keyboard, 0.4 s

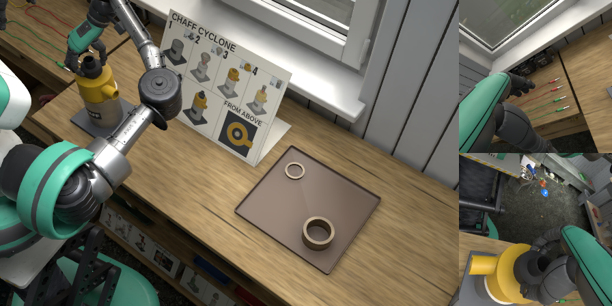R -381 1035 1021, 0 100 2, -87 1 -49, 49, tips 14 13 124, 24 76 125, 7 77 125, -10 40 60, -21 41 54. L -569 931 1119, 0 100 0, -45 0 -89, 96, tips 15 12 123, 21 -106 124, 4 -106 125, -13 -107 122, -28 -104 102. Base. Camera 1262, 0 82 58, 100 0 0

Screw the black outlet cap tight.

R> d1 w1 e43 x15 thumb 0 -5 2 index 0 3 1 middle -1 2 1 ring 0 2 -3 little 0 1 -2
